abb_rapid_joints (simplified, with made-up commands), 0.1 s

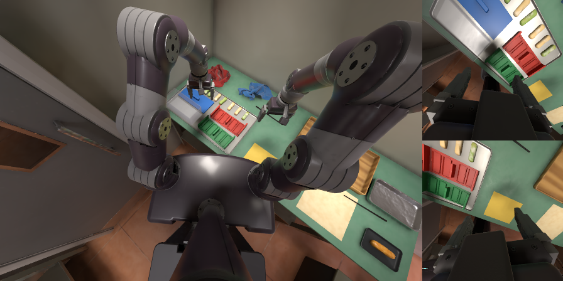R joints 10 4 16 125 0 35 -10, 338 -239 288, 0 0 -100, 0 -100 0, 94. L joints -14 31 4 102 0 42 14, 459 91 262, 0 0 -100, 0 -100 0, 94. Torso joints 844. Base. Camera -3 4 844, 36 3 -93, 8 -100 0
T_ROB_R: MoveAbsJ [10.2,3.7,16.3,124.9,0.1,35.1,-10.3], v10, fine, tool0;
T_ROB_R: g_MoveTo 94.0;
T_ROB_L: MoveAbsJ [-13.8,31.4,3.8,102.4,-0.1,42.5,13.8], v10, fine, tool0;
T_ROB_L: g_MoveTo 94.0;
Set_torso [844.4];
Set_base [0.0,0.0,0.0];

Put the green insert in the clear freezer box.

T_ROB_R: MoveAbsJ [10.2,3.8,16.3,124.8,0.0,35.2,-10.2], v200, fine, tool0;
T_ROB_L: MoveAbsJ [-13.7,31.5,3.8,102.4,0.0,42.5,13.7], v150, fine, tool0;
Set_base [4.8,34.4,-7.2];
